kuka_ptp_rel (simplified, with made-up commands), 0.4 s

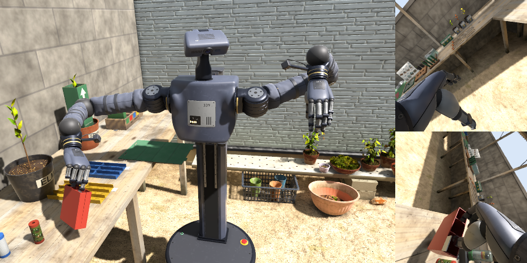R joints 62 78 -59 109 92 -45 -42, 553 -340 162, 43 -12 -89, 49 87 12, 23, tips 14 19 124, 15 69 126, 7 45 64, -10 42 57, -22 41 52. L joints 62 119 -27 127 113 -76 21, 318 410 351, 0 0 -100, -100 0 0, 96, tips 15 12 123, 21 -106 124, 4 -106 125, -13 -107 122, -28 -104 102. Torso joints 688. Base. Camera 1234 248 688, -90 -22 -39, -22 98 -4

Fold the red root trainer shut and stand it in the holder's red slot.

R: PTP_REL {A1 1.69, A2 4.33, A3 1.69, A4 9.84, A5 -16.04, A6 -7.29, A7 39.25}
R: GRIP(7.4)
R: SET_middle({middle_x 0.0, middle_y -0.2, middle_z -1.9})
R: SET_ring({ring_x -1.0, ring_y 0.6, ring_z -0.8})
L: PTP_REL {A1 -0.13, A2 -0.08, A3 0.09, A4 -0.03, A5 -0.06, A6 0.00, A7 0.06}
